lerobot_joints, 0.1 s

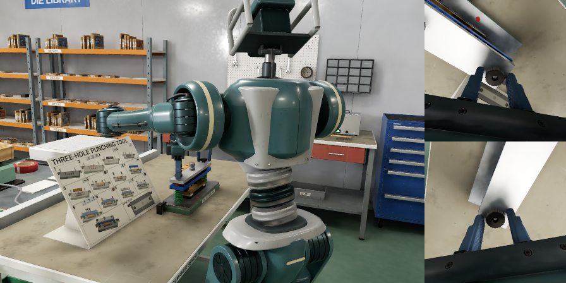R joints 83 11 -90 47 -94 84 48, 610 -115 144, 0 0 -100, 22 97 0, 38. L joints 80 29 -91 99 -100 86 -46, 442 84 144, 0 0 -100, -89 46 0, 38. Torso joints 472. Base. Camera -782 631 561, 85 -48 -21, -49 -87 2
{"right_j1.pos": 82.5, "right_j2.pos": 11.4, "right_j3.pos": -90.3, "right_j4.pos": 46.5, "right_j5.pos": -94.3, "right_j6.pos": 83.6, "right_j7.pos": 48.3, "right_grip.pos": 35, "left_j1.pos": 80.0, "left_j2.pos": 28.6, "left_j3.pos": -90.9, "left_j4.pos": 99.4, "left_j5.pos": -99.6, "left_j6.pos": 86.0, "left_j7.pos": -46.3, "left_grip.pos": 35, "t1.pos": 471.6, "forward.pos": 0.0, "left.pos": 0.0, "turn_left.pos": 0.0}

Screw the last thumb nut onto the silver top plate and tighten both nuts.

{"right_j1.pos": 82.7, "right_j2.pos": 11.3, "right_j3.pos": -90.6, "right_j4.pos": 46.3, "right_j5.pos": -93.9, "right_j6.pos": 83.4, "right_j7.pos": 19.2, "right_grip.pos": 35, "left_j1.pos": 78.6, "left_j2.pos": 28.7, "left_j3.pos": -89.1, "left_j4.pos": 99.4, "left_j5.pos": -100.5, "left_j6.pos": 87.1, "left_j7.pos": -17.7, "left_grip.pos": 35, "t1.pos": 471.7, "forward.pos": 0.0, "left.pos": 0.0, "turn_left.pos": 0.0}
